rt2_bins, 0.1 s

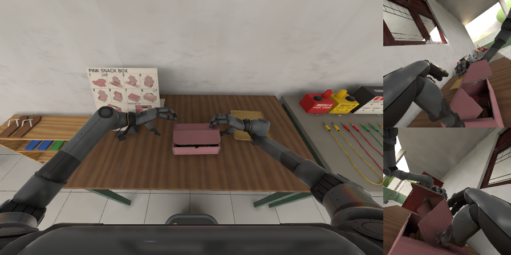R 525 -121 908, -3 84 -55, 17 55 82, 54, tips 17 13 124, 27 85 125, 6 81 124, -15 78 121. L 511 117 957, 8 -64 -77, -37 70 -62, 96, tips 17 13 122, 29 -104 124, 6 -106 125, -18 -106 121. Base. Head 0 52. Camera 125 0 1427, 62 0 -78, 0 -100 0

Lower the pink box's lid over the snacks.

0 128 128 128 128 128 128 154 128 128 128 128 128 128 128 127 128 128 128 128 127 128 133 140 131 135 0 128 128 128 128 128 128 128 128 128 128 128 128 128 128 128 128 128
